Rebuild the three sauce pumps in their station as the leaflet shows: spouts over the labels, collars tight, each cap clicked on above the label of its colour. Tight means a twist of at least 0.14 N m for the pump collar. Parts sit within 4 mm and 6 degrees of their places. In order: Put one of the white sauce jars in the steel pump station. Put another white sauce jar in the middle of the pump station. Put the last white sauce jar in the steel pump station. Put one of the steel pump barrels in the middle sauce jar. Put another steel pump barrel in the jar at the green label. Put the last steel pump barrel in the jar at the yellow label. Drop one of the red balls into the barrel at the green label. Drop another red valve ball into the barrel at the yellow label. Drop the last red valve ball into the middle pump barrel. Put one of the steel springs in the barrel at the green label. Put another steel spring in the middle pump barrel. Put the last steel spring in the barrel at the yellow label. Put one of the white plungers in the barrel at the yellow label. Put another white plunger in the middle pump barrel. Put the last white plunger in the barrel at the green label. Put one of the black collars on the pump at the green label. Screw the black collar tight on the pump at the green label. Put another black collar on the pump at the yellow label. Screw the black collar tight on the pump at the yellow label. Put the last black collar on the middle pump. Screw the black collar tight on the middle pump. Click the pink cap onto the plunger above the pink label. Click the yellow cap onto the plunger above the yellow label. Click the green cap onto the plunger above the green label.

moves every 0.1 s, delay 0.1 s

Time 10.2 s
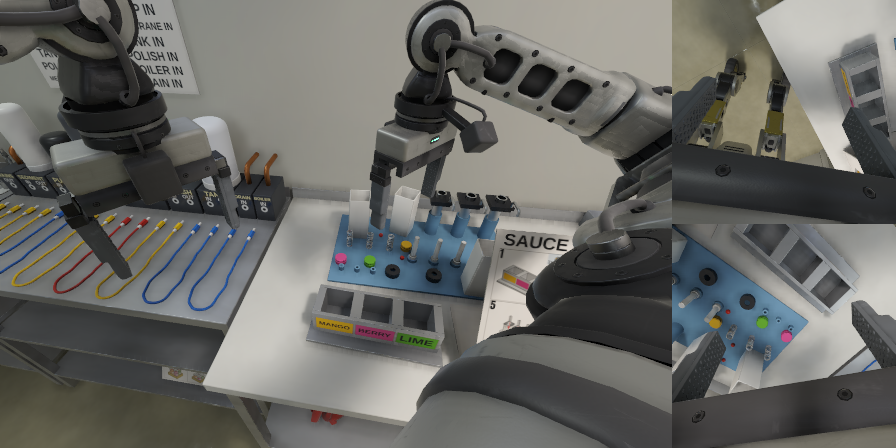C539 R525563334500600500425500434110e592531319 L455556306500600500575500566110e416499246 E459540

B500500512
L501500500 B500500506
hold
hold
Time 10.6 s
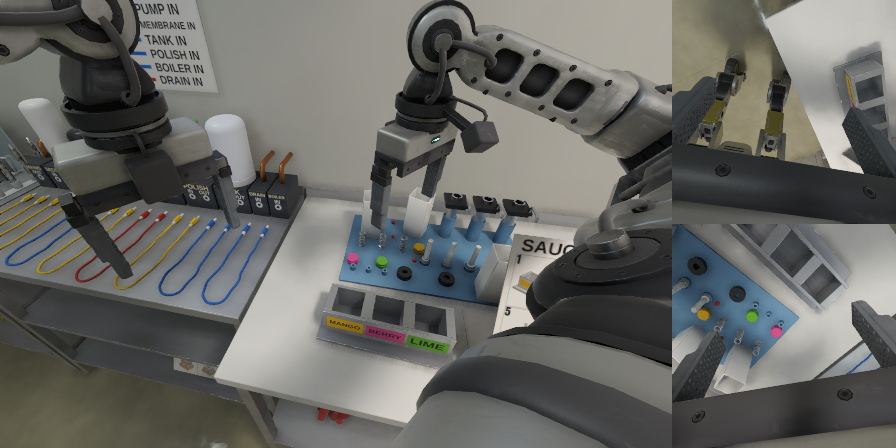C539 R525563334500600500425500434110e592530318 L455556306500600500575500566110e416499246 E459540

hold
hold
E488504
E464512
E438520
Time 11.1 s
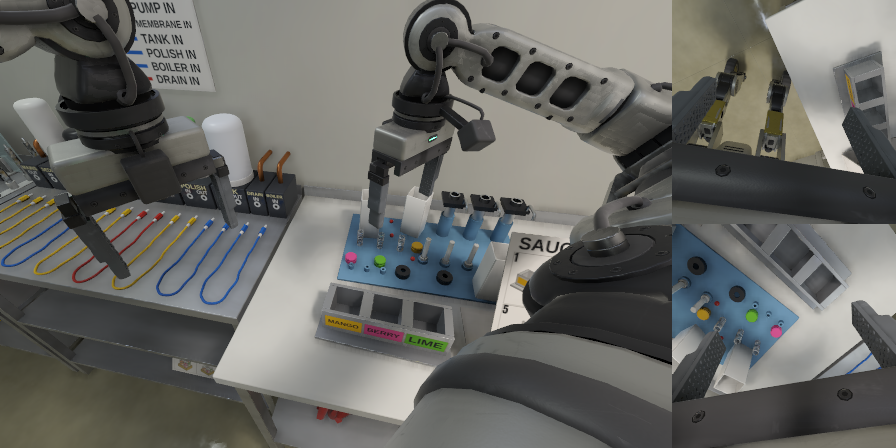C539 R525562334500600500426500433110e591530319 L455556306500600500574500567110e416499245 E458540

E426524
E436520
hold
hold
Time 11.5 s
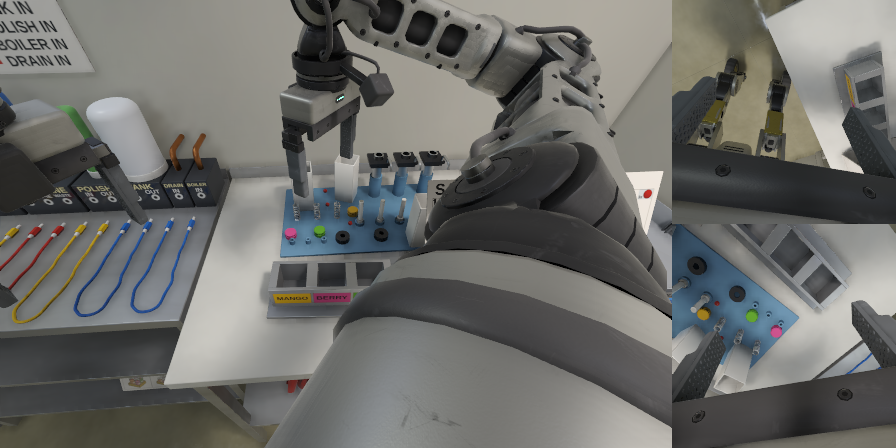C545 R492560338500600500448500415110e561528343 L434553291500600500552500585110e414497221 E442545

hold
hold
hold
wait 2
R495507514500505500460
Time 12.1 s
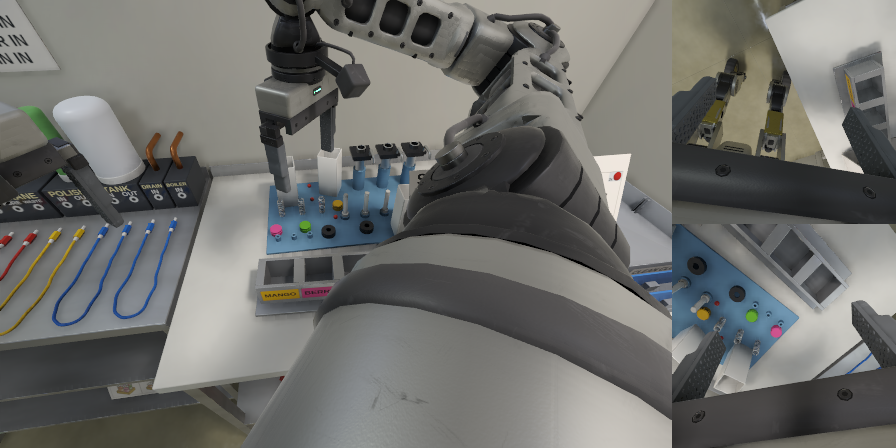C545 R488560338500600500451500413110e556528345 L431553289500600500549500587110e415497218 E439546

R489515530500511500460
R485521541500515500463
R484523546500516500500
R483524548500517500500
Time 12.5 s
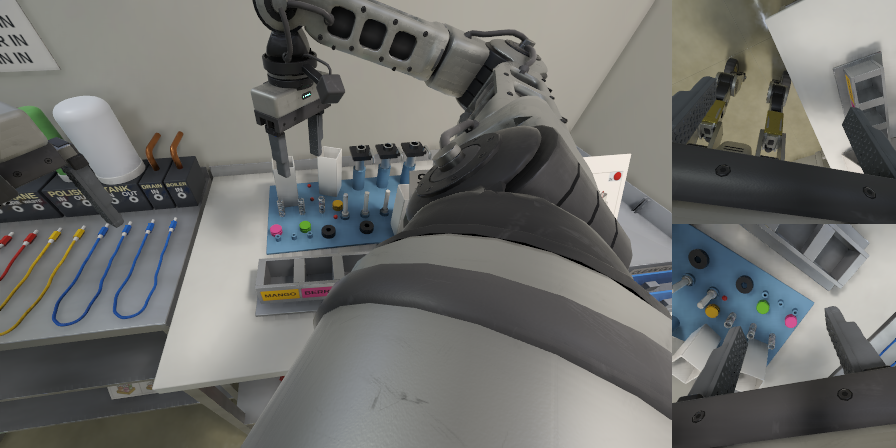C546 R483567351500600500437500422068e553532346 L431553289500600500549500587110e415497218 E439546

R483525548501518500500e477523505
R482525548501518500500e475517505
R482524549501518500500
R482523549501517500500
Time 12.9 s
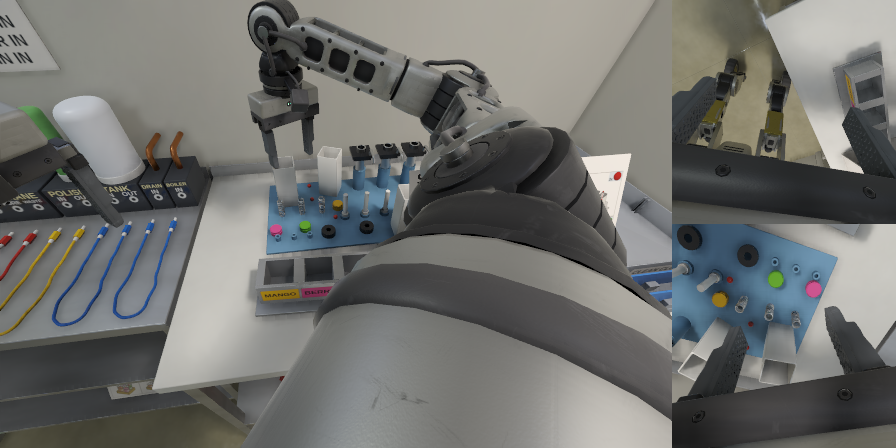C545 R476577371500600499420500441068e543542349 L431553289500600500549500587110e415496218 E439546

R482524549501517500500
R482525549501516500500
R482525548501515501500
R485525541502515501500
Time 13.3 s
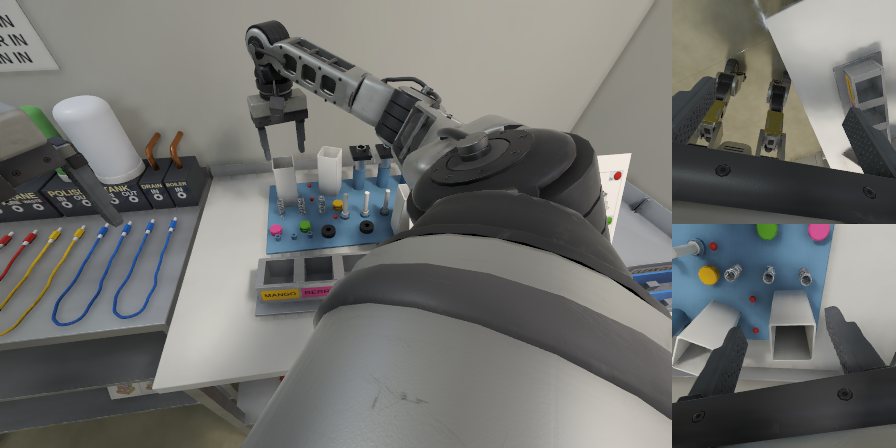C545 R469587392500600498408500462068e527547350 L431553289500600500549500587110e415496218 E439546

R489523531502516500500
R494514518501511500500
R497504507501504500500
hold
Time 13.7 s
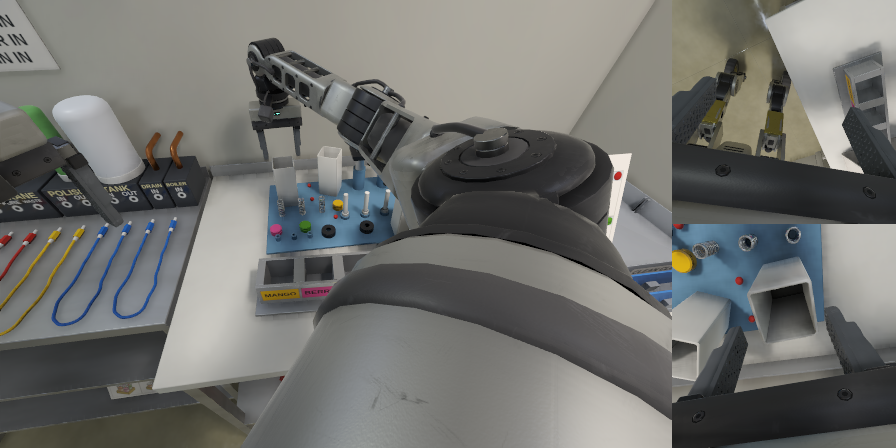C545 R465595403500600499402500479068e513547349 L431553289500600500549500587110e415496218 E439546

hold
R500509498
R500519497501501500500
R500523497
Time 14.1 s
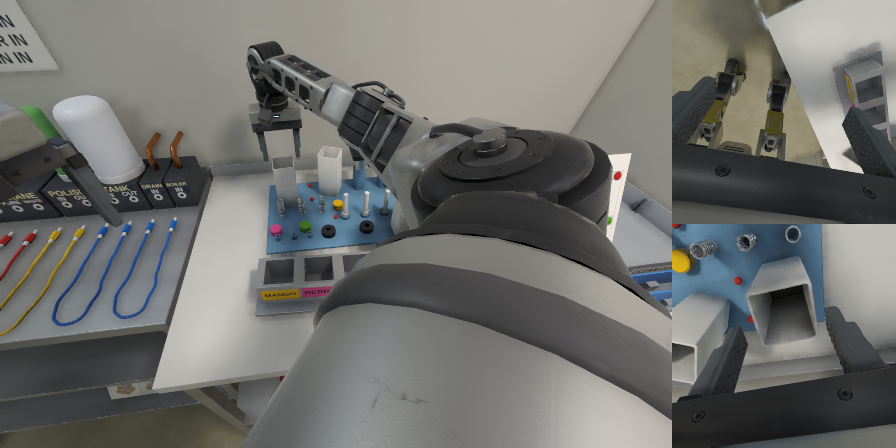C545 R465597402500600500402500479068e513548349 L431553289500600500549500587110e415497218 E439546

R500522499
R499518500
R500513500
R500507500
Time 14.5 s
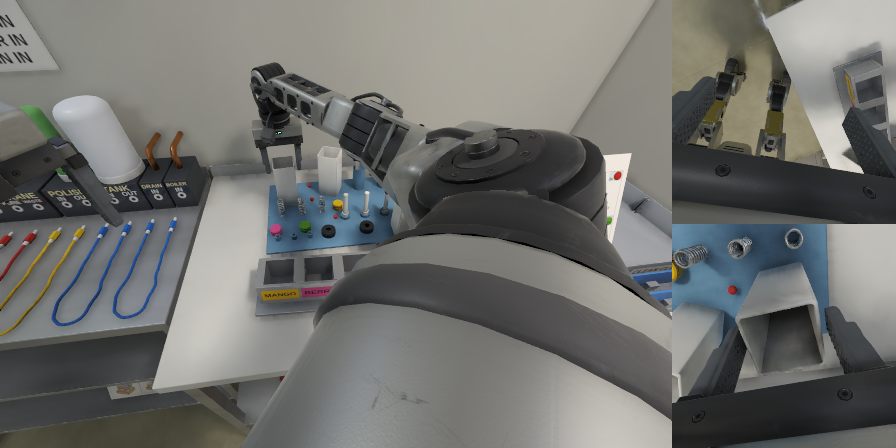C545 R465605402500600500402500480068e513551348 L431553289500600500549500587110e415497218 E439546

hold
hold
hold
R500500500500500500460
R500500500500500500460
R500500500500500500460
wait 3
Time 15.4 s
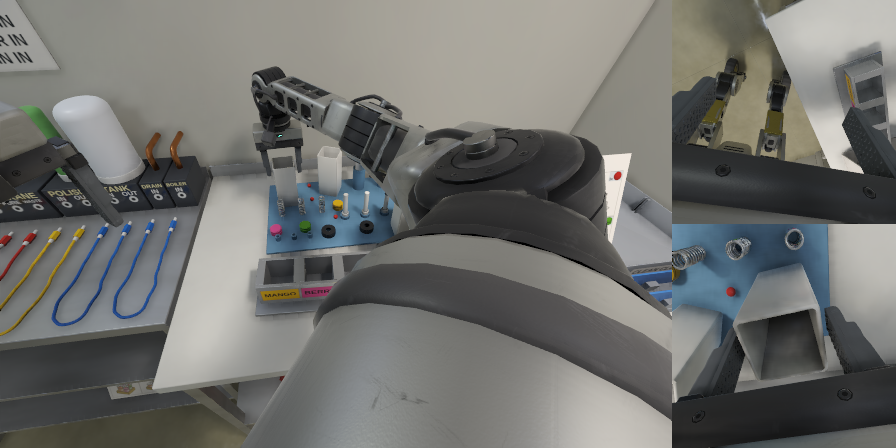C545 R465607402500600500402500479068e513552348 L431553289500600500549500587110e415497218 E439546

R500500500500500500490
R500500500500500500490
R500500500500500500490
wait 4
R500492500
R500483499
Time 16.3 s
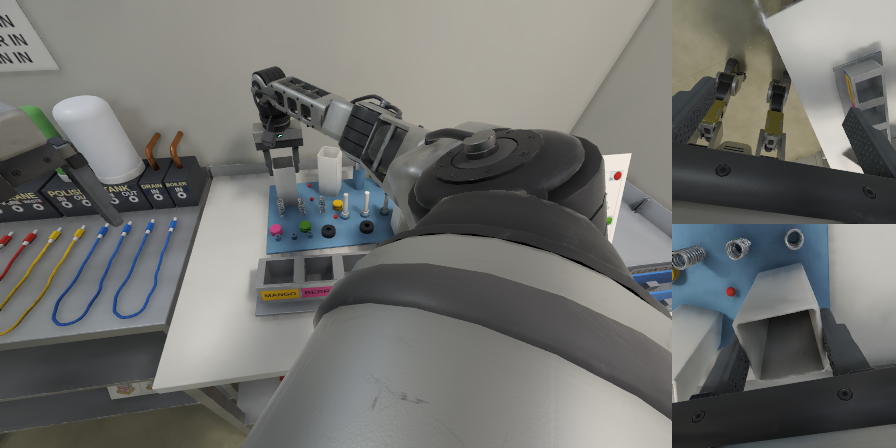C545 R465607402500600500402500479056e513552348 L431553289500600500549500587110e415497218 E439546

R500469493499501500500
R501459485498502498500
R502459471498503497500
R503468459498503498500
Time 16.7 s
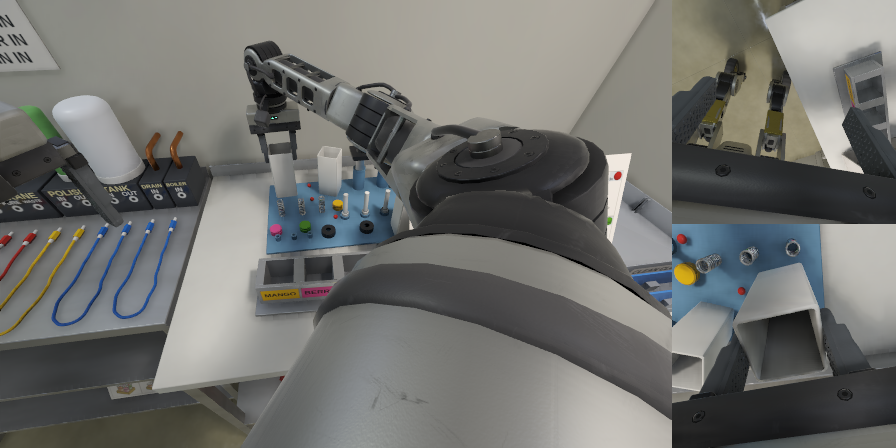C545 R465593397502600499402502481056e516549349 L431553289500600500549500587110e415497218 E439546

R503479450498503498500
R503487447497502498500e526492502
R502494444497502498500e526486502
R503498443497502498500e520490501
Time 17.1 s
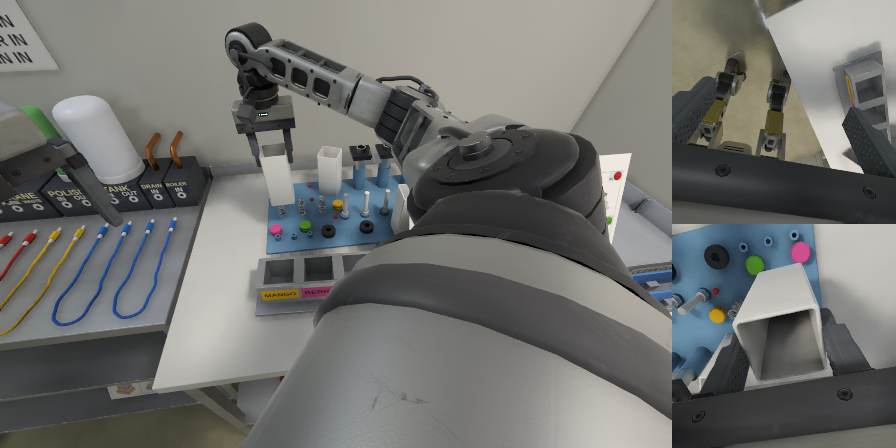C545 R466585376505600497401504485056e527547350 L431553289500600500549500587110e415497218 E439546

R503500443497502498500
R503501443498502498500
R502501443498502498500
R502502444498502498500
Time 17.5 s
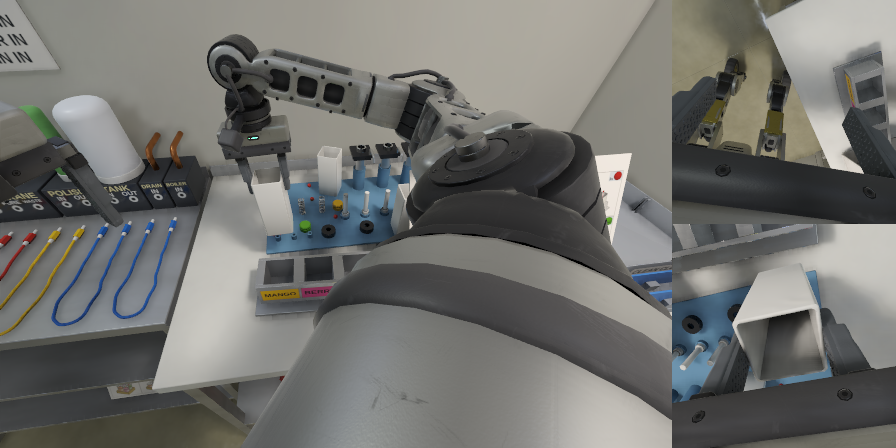C545 R467584352507600495401506488056e534545350 L431553289500600500549500587110e415497218 E439546

R502505448498503498500
R502509455498503498500e496501500
R501507472e498497501
R500502490
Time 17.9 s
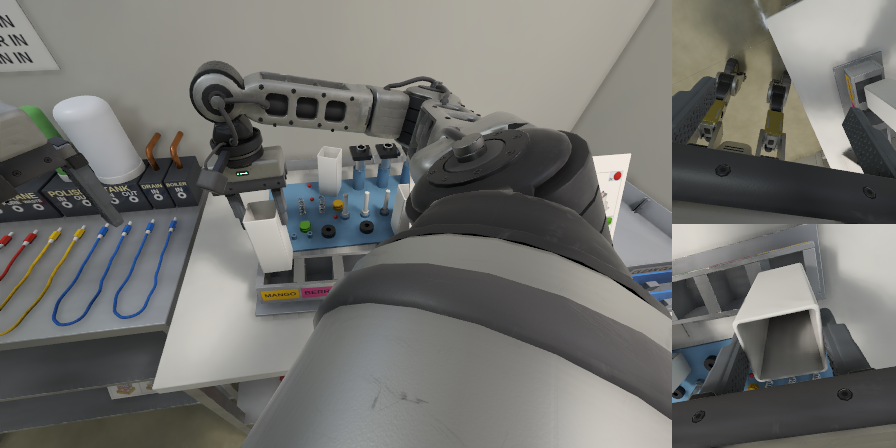C545 R468587332510599493401509491056e533547350 L431553289500600500549500587110e415497218 E439546

R500500499499500500500
R500500500499500500500
hold
R500501500
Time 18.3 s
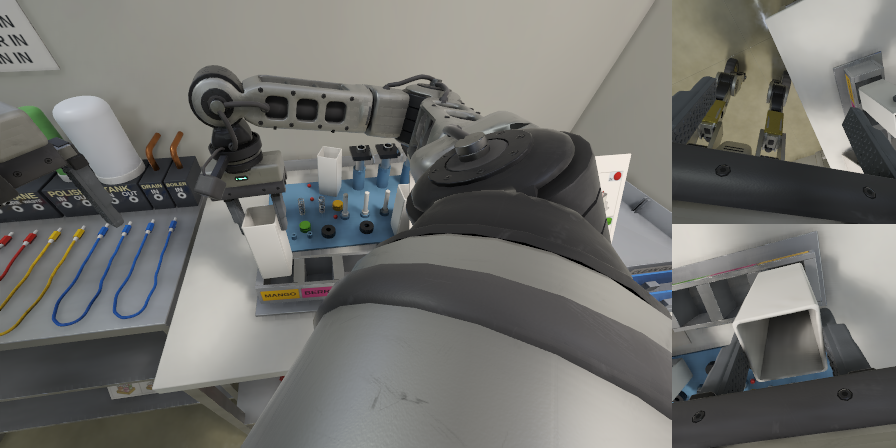C545 R469587331510599492401509491056e533546350 L431553289500600500549500587110e415497218 E439546

R500508500
R500514500
R498511501
R497505502501499500500
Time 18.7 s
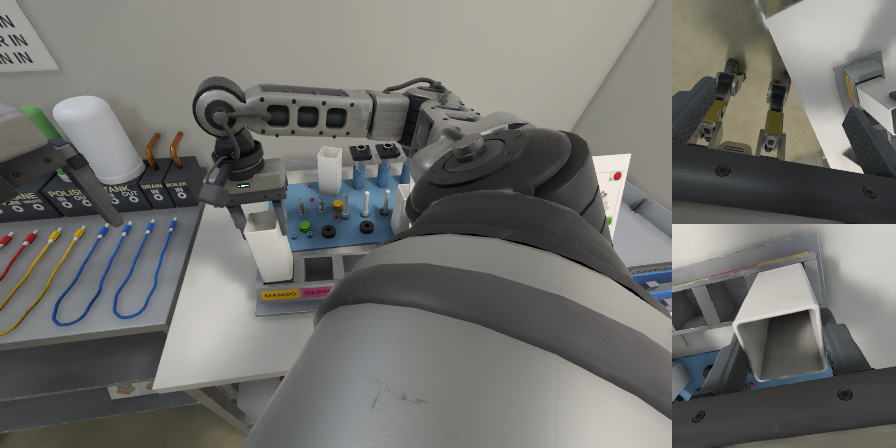C545 R468591331510599492401509491056e533546350 L431553289500600500549500587110e415497218 E439546

R498505501
R500509499501500502500
R504516496504500506500
R507520494507500509500
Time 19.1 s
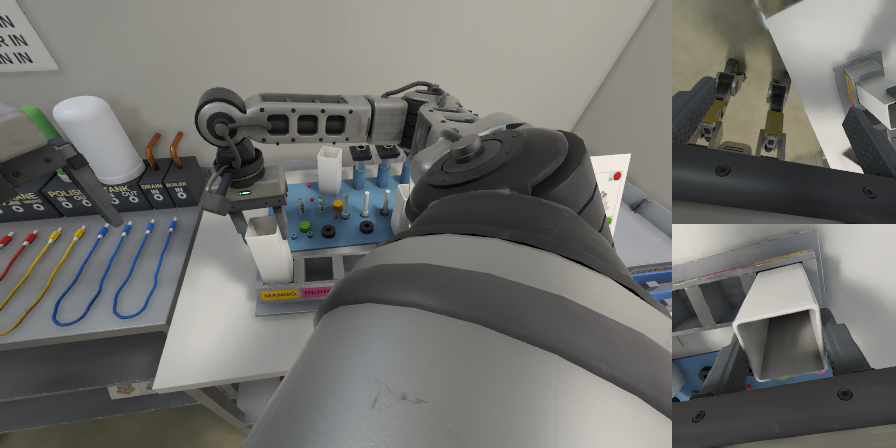C545 R468594331509599494401508491056e533547350 L431553289500600500549500587110e415497218 E439546

R506523494505500508500
R503524496502500504500
R501521499501500501500
R501515499
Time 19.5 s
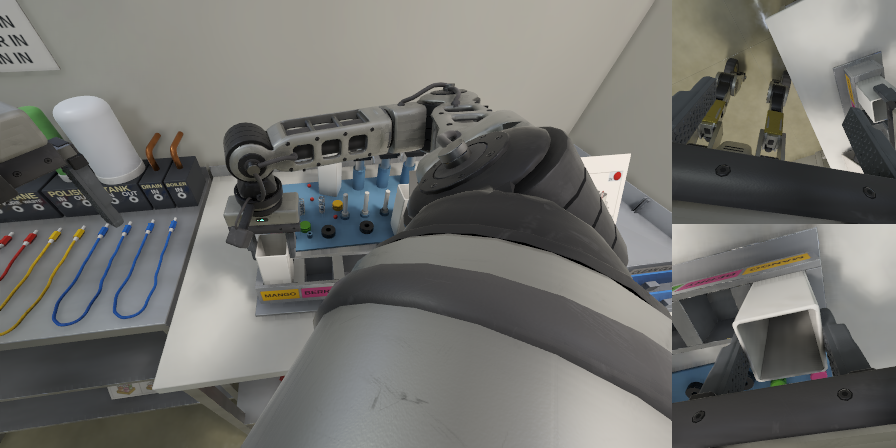C545 R470604329500600500400500491056e540547348 L431553289500600500549500587110e415497218 E439546

R501508500
hold
hold
R500500500500500499513
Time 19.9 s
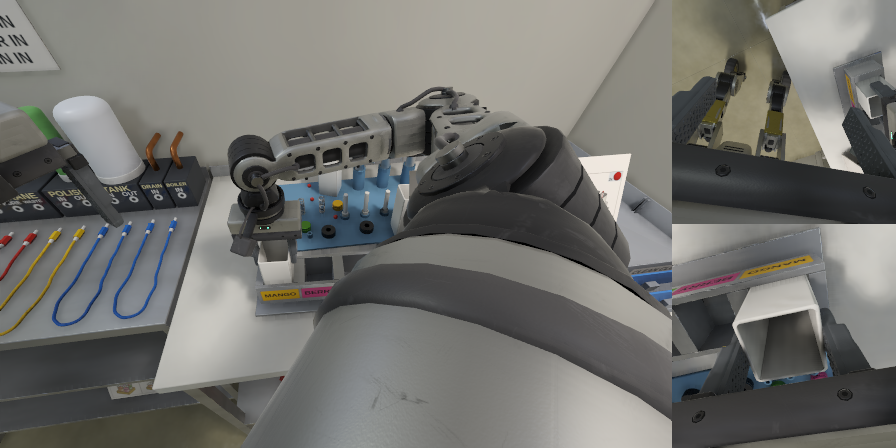C545 R471607329499600500400500491056e540548348 L431553289500600500549500587110e415497218 E439546

hold
R500500500500500500500
hold
hold
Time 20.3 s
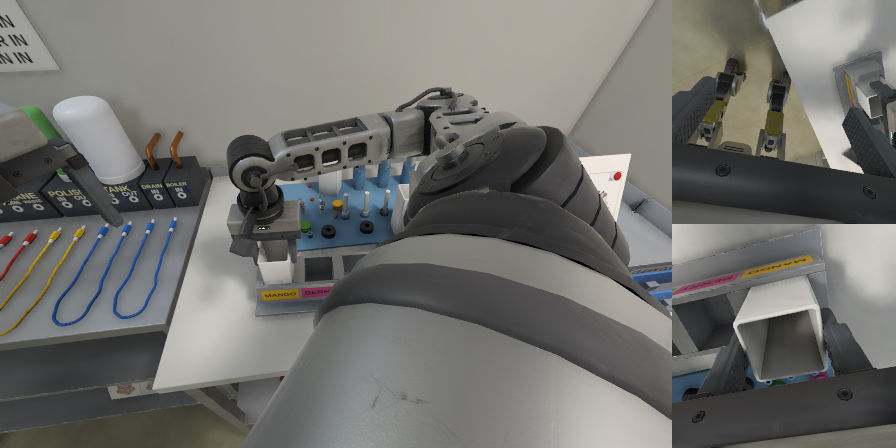C545 R471607329500600501400500491069e540548348 L431553289500600500549500587110e415497218 E439546

hold
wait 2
R500486500
R501472503
R505470518500504500500
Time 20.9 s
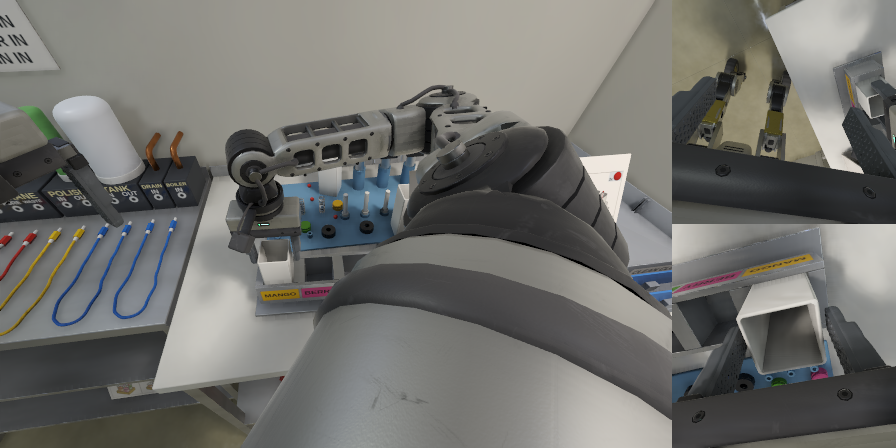C546 R471603329500600501400500491069e540548348 L431553289500600500549500587110e415497218 E439546

R510476534500507500500
R513485546500507500500
R514493551500506500500
R515497553500505500500
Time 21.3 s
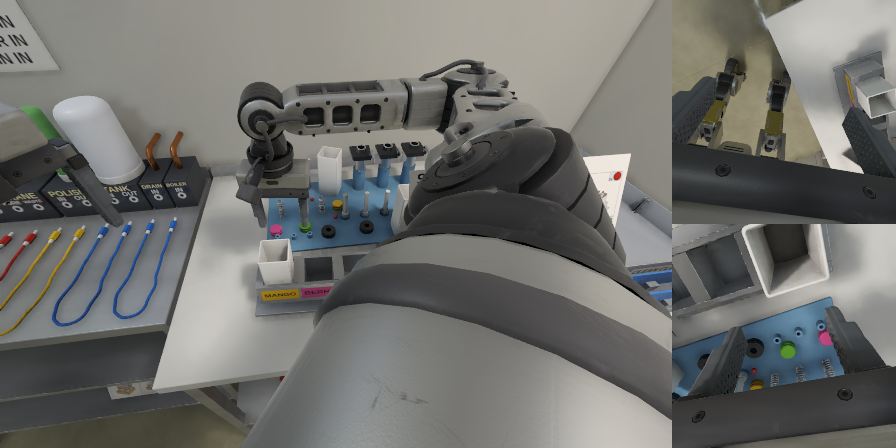C545 R475595345500600501400500500069e546540348 L431553289500600500549500587110e415497218 E439546

R515498553500505500500
R515498553500506500500
R515498553500506500500
R515498552500506500500
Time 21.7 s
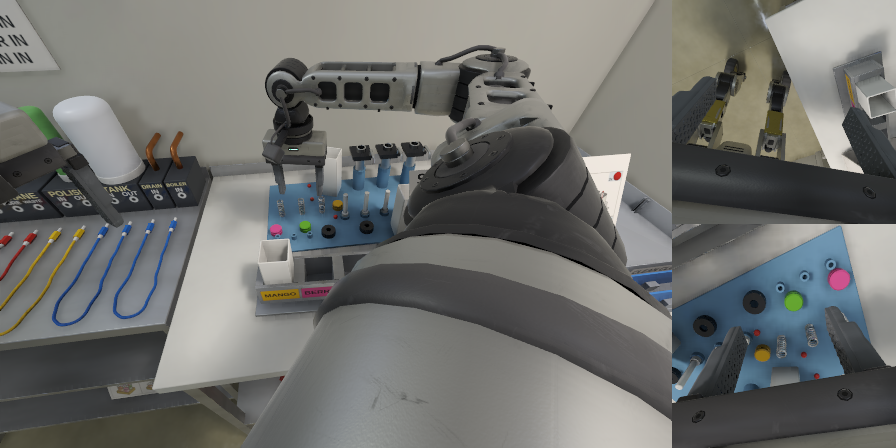C545 R481594367500600500400500508069e551536347 L431553289500600500549500587110e415497218 E439546

R515499552501506500500
R515499553501506500500
R514498553501506500500
R514498553501506500500
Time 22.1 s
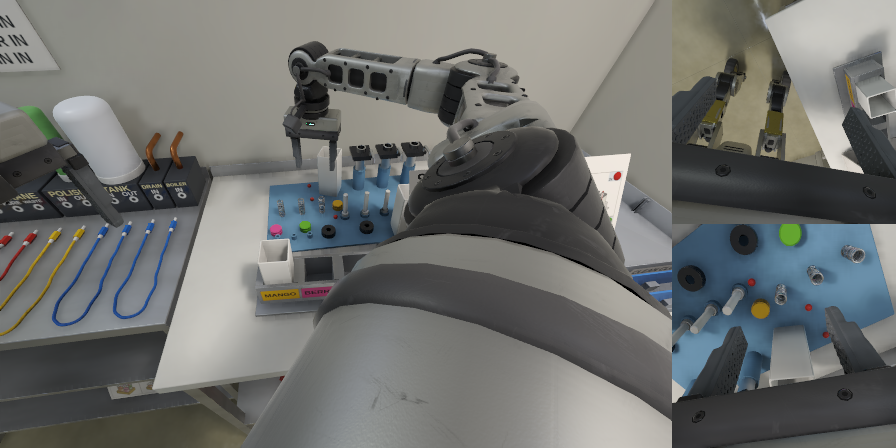C545 R488593390499600500401500517069e548537348 L431553289500600500549500587110e415497218 E439546

R513499552501505500500
R512503547500506499500
R511507541500506499500
R507506526501504499500
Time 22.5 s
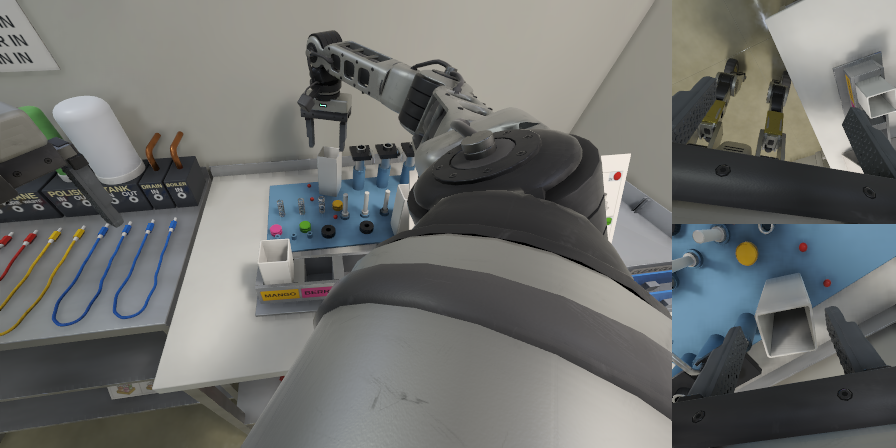C545 R494593411499600499403500525069e535542350 L431553289500600500549500587110e415497218 E439546

hold
R500500502
hold
R499501500
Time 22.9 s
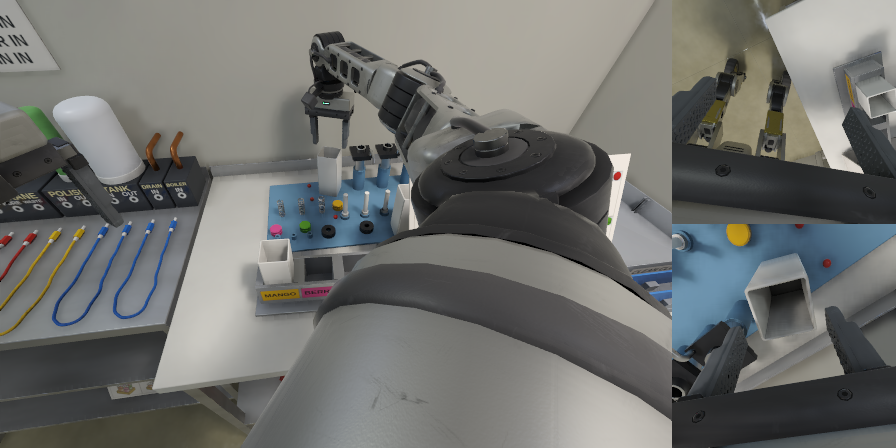C545 R495595415500600500404500528069e528542351 L431553289500600500549500587110e415497218 E439546

R499508498
R499517495500499500500
R499522496
R500523499
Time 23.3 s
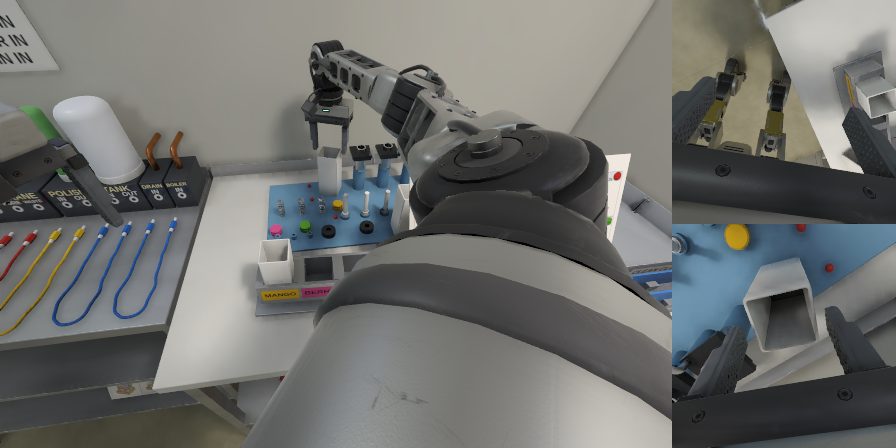C545 R495599414500600500404500527069e529543351 L431553289500600500549500587110e415497218 E439546

R499520500
R500515500
R500508500
R500503500
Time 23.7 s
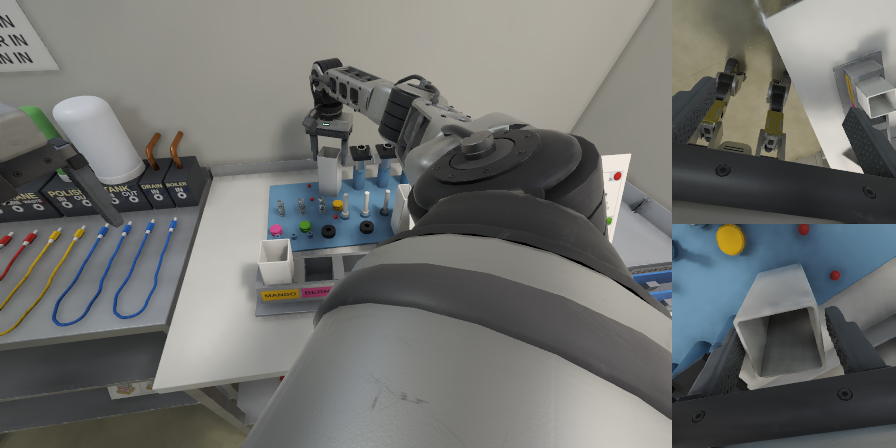C545 R495607414500600500404500527069e528546350 L431553289500600500549500587110e415497218 E439546

hold
hold
R500500500500500500460
R500500500500500500460
R500500500500500500460
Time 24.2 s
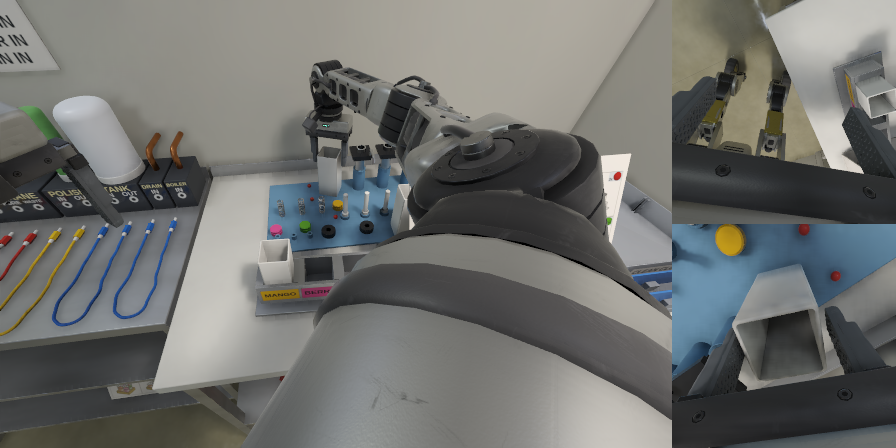C545 R495607414500600500404500527057e528546350 L431553289500600500549500587110e415497218 E439546

R500500500500500500490
R500500500500500500490
R500500500500500500490
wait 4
R500493500
R500484498500499500500
R500471489500496499500
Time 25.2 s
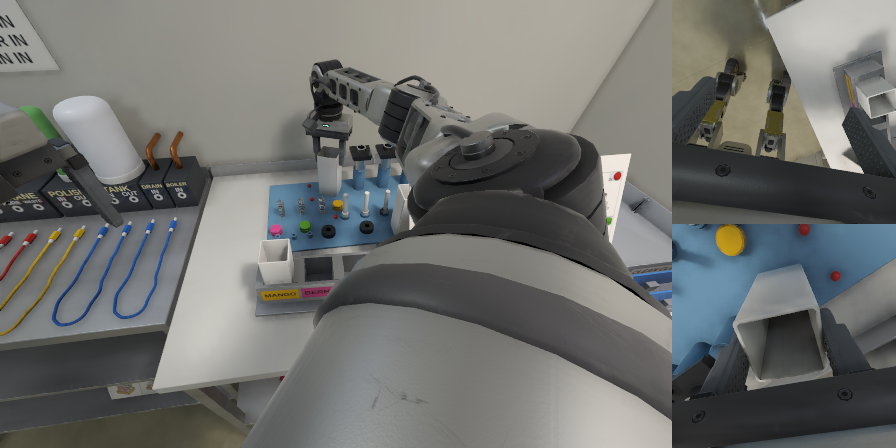C545 R495607414500600500404500527056e528546350 L431553289500600500549500587110e415497218 E439546

R499463478499494499500
R497465465498493499500
R496474454497494499500
R496483447497495498500
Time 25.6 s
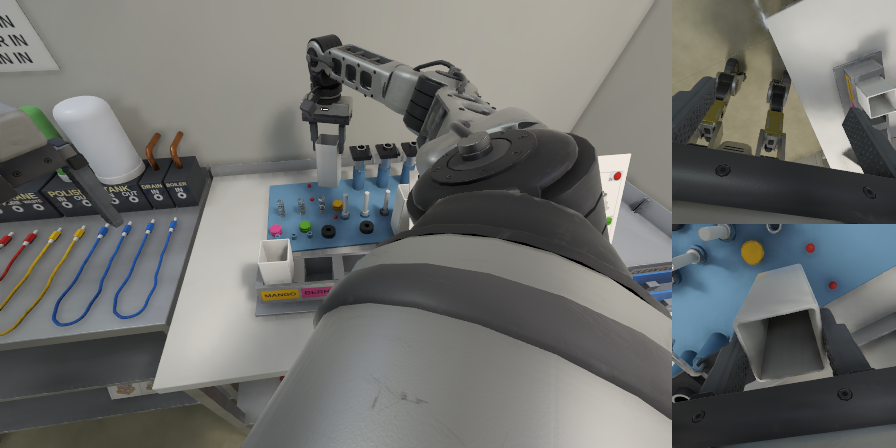C545 R494593405502600500402502519056e539541350 L431553289500600500549500587110e415497218 E439546

R496488444498495498500
R496490443498494499500
R496490444497494499500
R495491444497495499500
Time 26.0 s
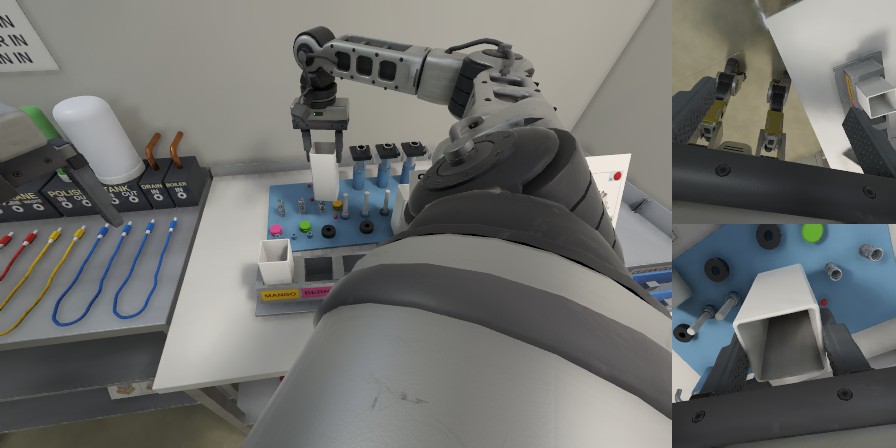C545 R492587383504600498401504511056e552533347 L431553289500600500549500587110e415497218 E439546

R495491444497495499500
R495491444497495499500
R495492445497495499500
R495495445498495499500
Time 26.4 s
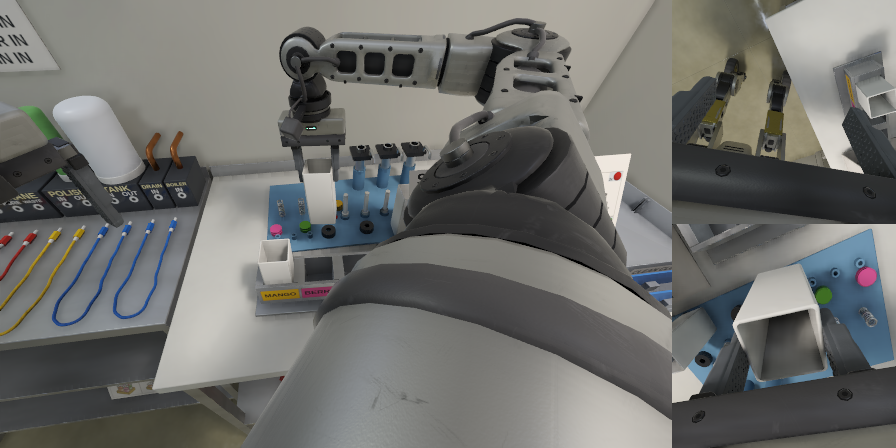C545 R491583359506600495400506503056e557528345 L431553289500600500549500587110e415497218 E439546

R495499446498494499500
R496510454497493498500
R497519466497493498500
R498515481
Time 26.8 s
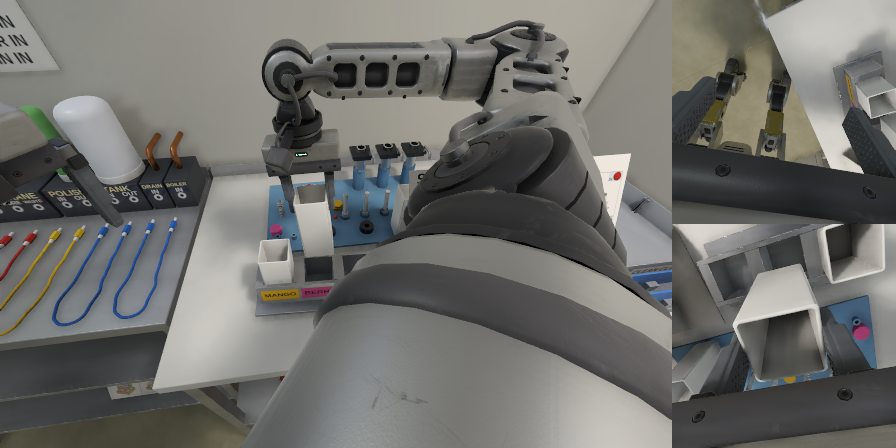C545 R489583338509599494401508494056e556530345 L431553289500600500549500587110e415497218 E439546

hold
R500500499
R500500500499500500500
hold
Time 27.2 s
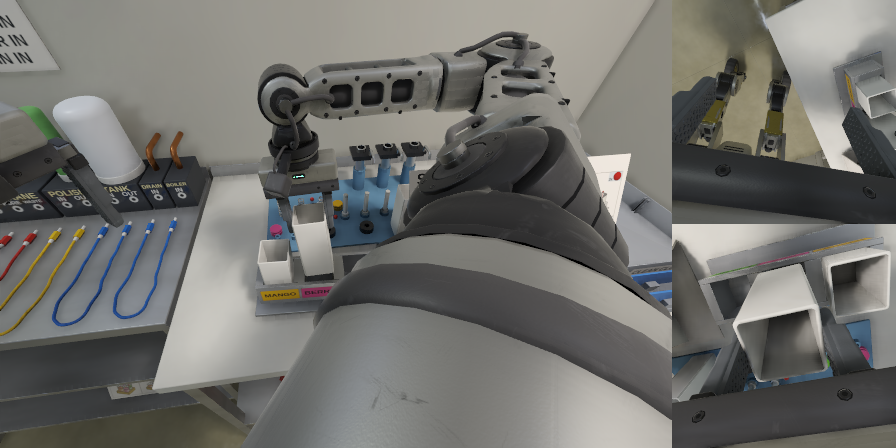C545 R488587332510599492401509491056e555531346 L431553289500600500549500587110e415497218 E439546

hold
R500508500
R500514501
R498511502
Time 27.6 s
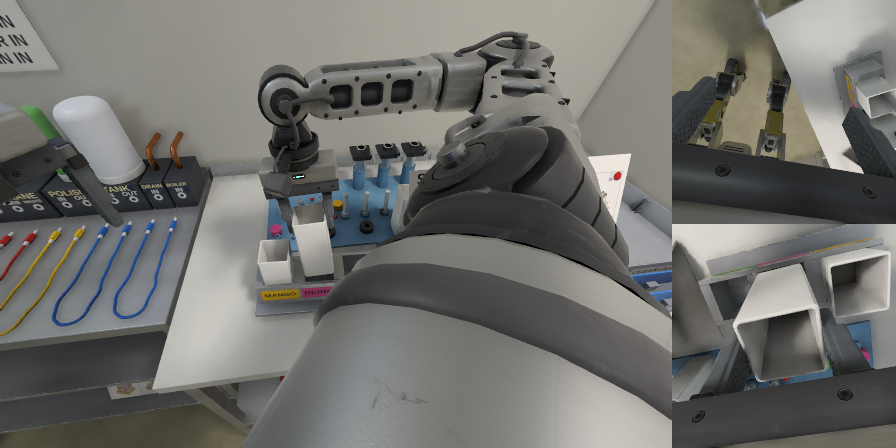C545 R488588333510599491401509491056e555532346 L431553289500600500549500587110e415497218 E439546

R497504503
R498505502501500501500
R501510500502500502500
R504516496505500506500
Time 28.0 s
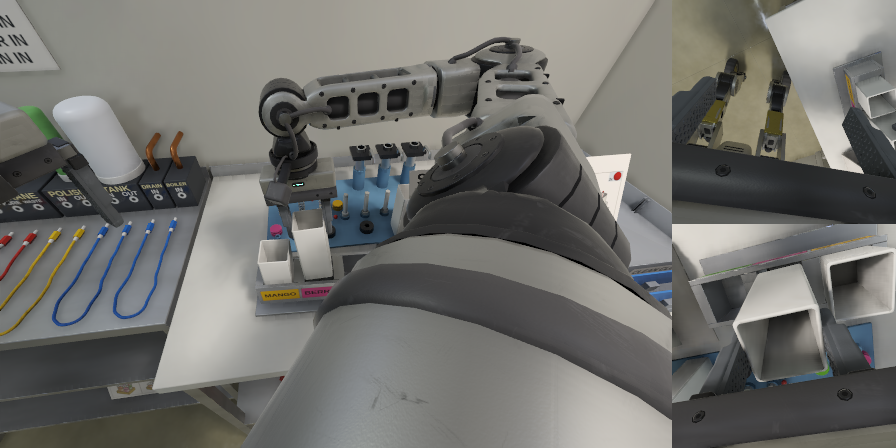C545 R488592333510599492401509491056e554533346 L431553289500600500549500587110e415497218 E439546

R507520494507500508500
R506522495506499507500
R504523497503499504500
R502521498
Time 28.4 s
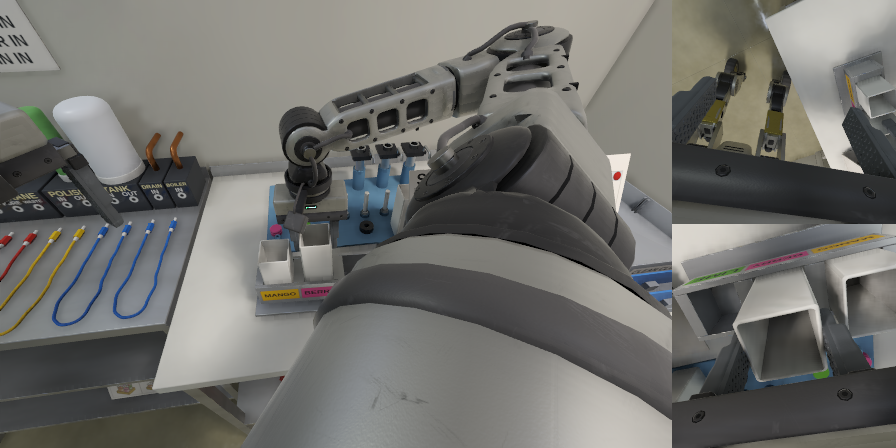C545 R490600331501600500400501491056e558528344 L431553289500600500549500587110e414497218 E439546

R501516499
R500508500
hold
hold
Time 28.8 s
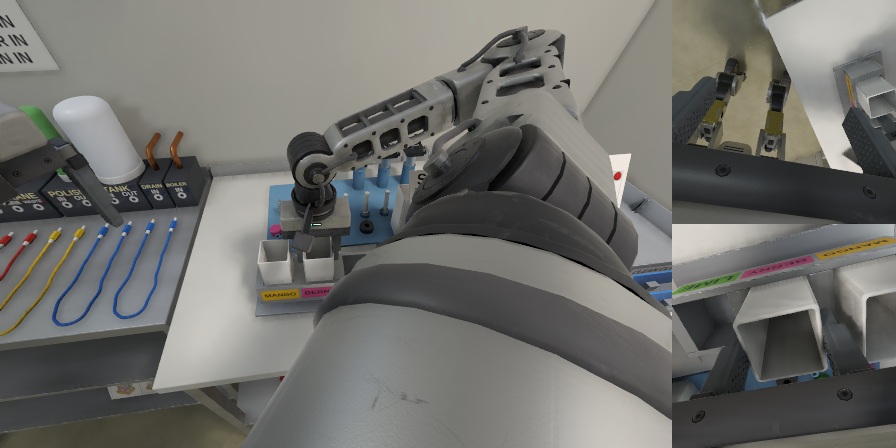C545 R491607331500600500400500490056e558529344 L431553289500600500549500587110e415497218 E439546

R500500499500500500513
hold
hold
hold
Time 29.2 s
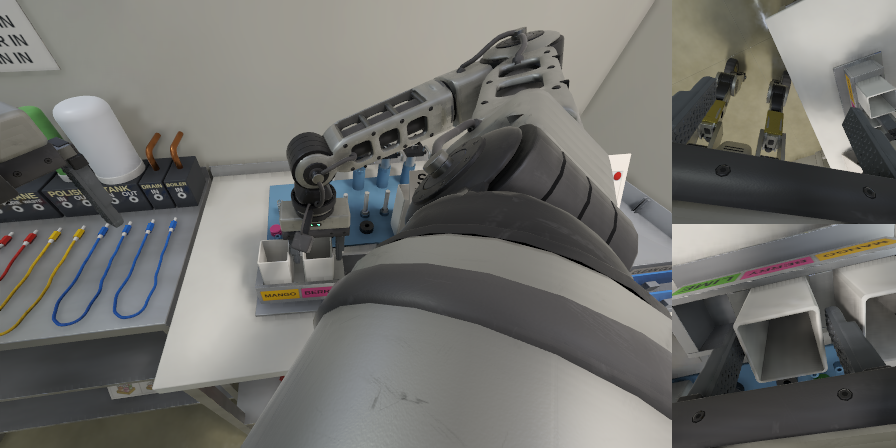C545 R491607331500600500400500490069e558529344 L431553289500600500549500587110e415497218 E439546

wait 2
R500486501
R501473503
R507470515497500500500
R514476529494500499500e516477489
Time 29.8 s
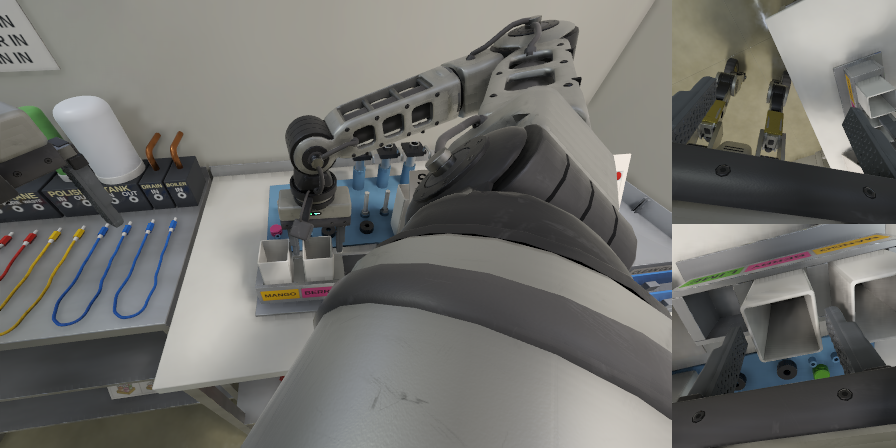C545 R491600332500600500400500490069e559527344 L431553289500600500549500587110e415497218 E439546

R518485540493500499500e517480488
R521493544494500500500e511485490
R524497544495500499500e510490492
R527497543495500499500e507492494
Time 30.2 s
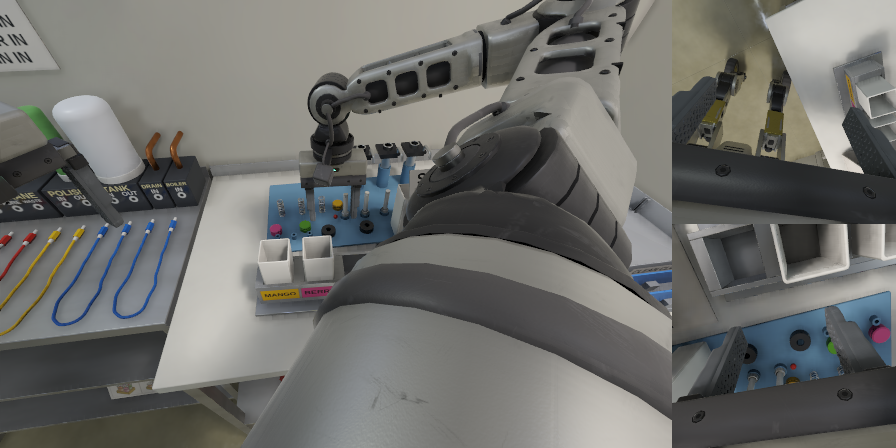C546 R499594349500600490400499491069e565518339 L431553289500600500549500587110e415497218 E439546

R533498538495500499500
R539498532494500499500
R544498524495500499500
R547498518495500499500
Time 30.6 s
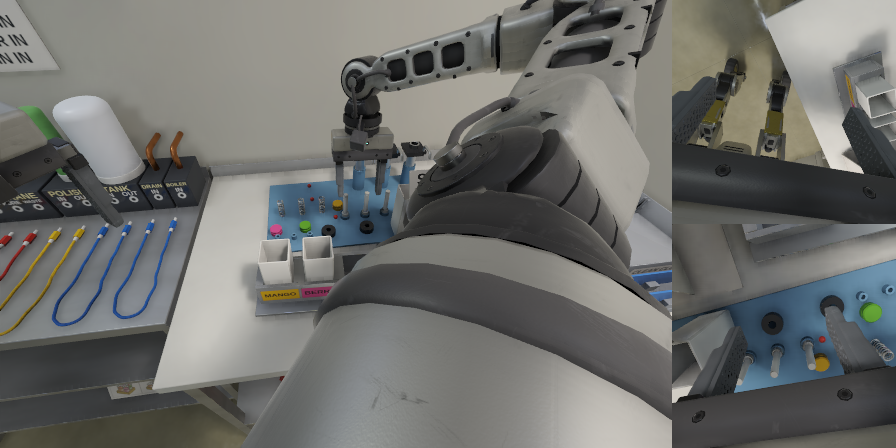C545 R514593364501598482400500491069e568514336 L431553289500600500549500587110e415497218 E439546

R549498514495499500500
R549499511496499500500
R546503508495500499500
R540506506494500499500
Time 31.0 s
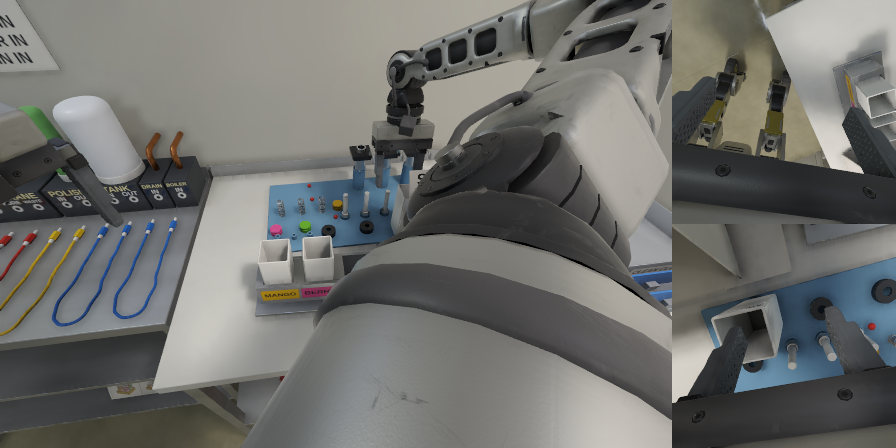C545 R535593370502597475400499490069e572509331 L431553289500600500549500587110e415497218 E439546

R524505503
R508502501
R501500500
hold
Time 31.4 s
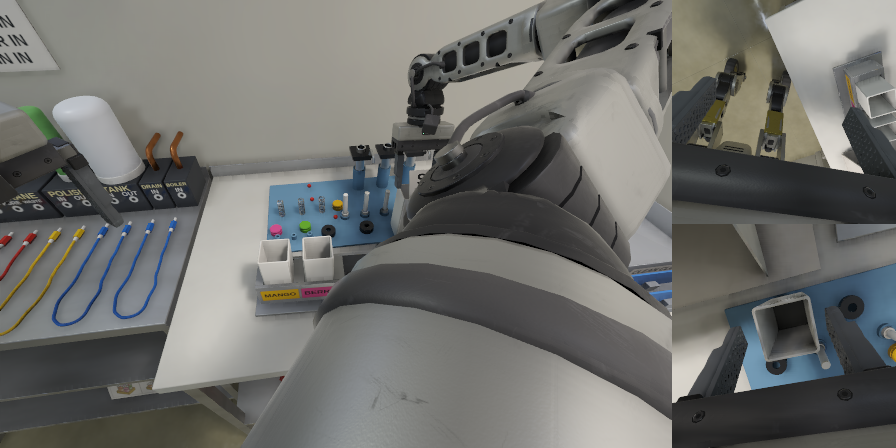C545 R543594371502596471400499490069e573509331 L431553289500600500549500587110e415497218 E439546

R500502501
R500510502500499499500
R500519502
R499523502
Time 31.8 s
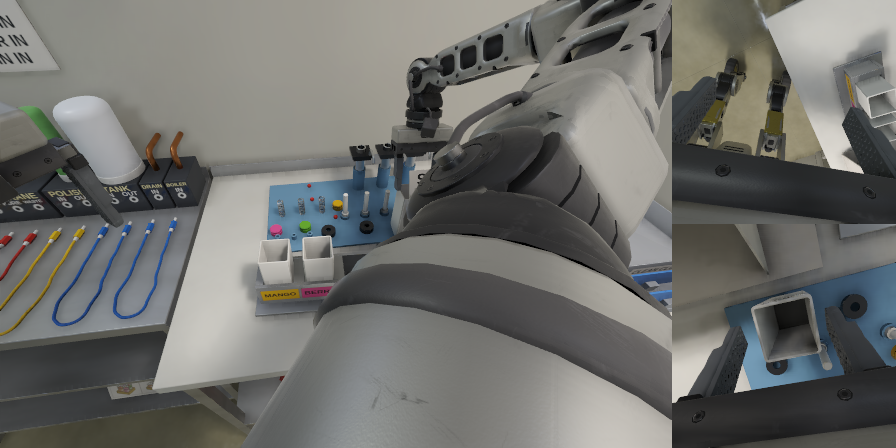C545 R543597371503596471401500489069e572509332 L431553289500600500549500587110e415497218 E439546

R500522501
R500519500
R500514500
R500507500
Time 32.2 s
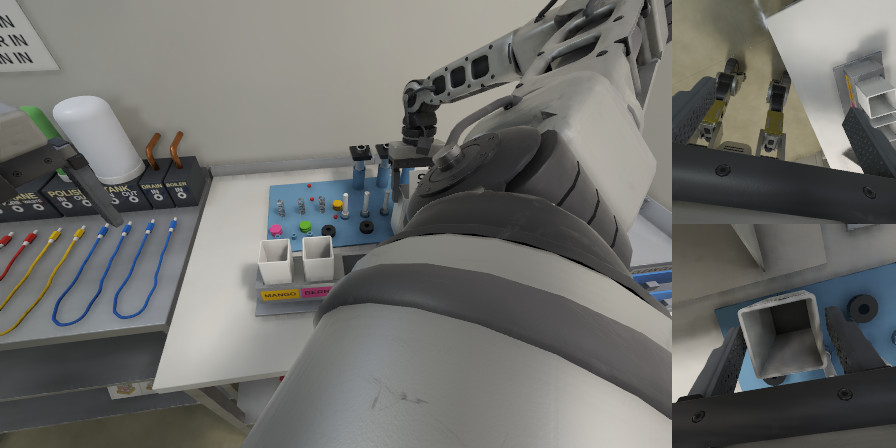C545 R543606372503596471401500489069e570513335 L431553289500600500549500587110e415497218 E439546

R500502500
hold
hold
R500500500500500500460
R500500500500500500460
